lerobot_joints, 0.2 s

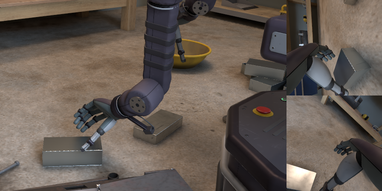R joints -32 80 -37 96 -8 -19 35, 667 -136 249, 0 0 -100, 100 0 0, 114, tips 15 -24 137, 21 109 141, 4 109 141, -13 110 136, -28 111 118. L joints 3 97 -10 75 12 -49 -73, 651 238 72, 43 56 -71, -79 61 0, 103, tips 15 17 139, 21 -101 140, 4 -102 140, -12 -102 136, -28 -104 121. Torso joints 105. Camera -134 908 636, 60 -70 -38, -74 -67 7
{"right_j1.pos": -32.2, "right_j2.pos": 80.0, "right_j3.pos": -37.3, "right_j4.pos": 95.9, "right_j5.pos": -8.0, "right_j6.pos": -19.2, "right_j7.pos": 34.7, "right_grip.pos": 100, "right_thumb_x.pos": 15.1, "right_thumb_y.pos": -24.4, "right_thumb_z.pos": 137.4, "right_index_x.pos": 21.1, "right_index_y.pos": 109.2, "right_index_z.pos": 140.6, "right_middle_x.pos": 3.9, "right_middle_y.pos": 109.5, "right_middle_z.pos": 140.5, "right_ring_x.pos": -12.6, "right_ring_y.pos": 110.0, "right_ring_z.pos": 135.9, "right_little_x.pos": -28.1, "right_little_y.pos": 111.1, "right_little_z.pos": 118.2, "left_j1.pos": 2.7, "left_j2.pos": 97.1, "left_j3.pos": -9.6, "left_j4.pos": 74.6, "left_j5.pos": 12.1, "left_j6.pos": -49.3, "left_j7.pos": -73.4, "left_grip.pos": 90, "left_thumb_x.pos": 15.0, "left_thumb_y.pos": 16.6, "left_thumb_z.pos": 139.5, "left_index_x.pos": 20.9, "left_index_y.pos": -101.5, "left_index_z.pos": 140.5, "left_middle_x.pos": 4.1, "left_middle_y.pos": -101.7, "left_middle_z.pos": 140.5, "left_ring_x.pos": -12.4, "left_ring_y.pos": -101.6, "left_ring_z.pos": 135.9, "left_little_x.pos": -27.7, "left_little_y.pos": -103.7, "left_little_z.pos": 121.0, "t1.pos": 105.2}

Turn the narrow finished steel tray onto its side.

{"right_j1.pos": -32.2, "right_j2.pos": 80.0, "right_j3.pos": -37.3, "right_j4.pos": 95.9, "right_j5.pos": -8.0, "right_j6.pos": -19.2, "right_j7.pos": 34.7, "right_grip.pos": 100, "right_thumb_x.pos": 15.1, "right_thumb_y.pos": -24.4, "right_thumb_z.pos": 137.4, "right_index_x.pos": 21.1, "right_index_y.pos": 109.2, "right_index_z.pos": 140.6, "right_middle_x.pos": 3.9, "right_middle_y.pos": 109.5, "right_middle_z.pos": 140.5, "right_ring_x.pos": -12.6, "right_ring_y.pos": 110.0, "right_ring_z.pos": 135.9, "right_little_x.pos": -28.1, "right_little_y.pos": 111.1, "right_little_z.pos": 118.2, "left_j1.pos": 5.2, "left_j2.pos": 102.1, "left_j3.pos": -10.0, "left_j4.pos": 66.8, "left_j5.pos": 10.4, "left_j6.pos": -46.8, "left_j7.pos": -73.2, "left_grip.pos": 82, "left_thumb_x.pos": 15.0, "left_thumb_y.pos": 11.6, "left_thumb_z.pos": 139.5, "left_index_x.pos": 20.9, "left_index_y.pos": -96.5, "left_index_z.pos": 140.5, "left_middle_x.pos": 4.1, "left_middle_y.pos": -96.7, "left_middle_z.pos": 140.5, "left_ring_x.pos": -12.5, "left_ring_y.pos": -96.6, "left_ring_z.pos": 135.9, "left_little_x.pos": -27.7, "left_little_y.pos": -99.7, "left_little_z.pos": 121.0, "t1.pos": 105.3}
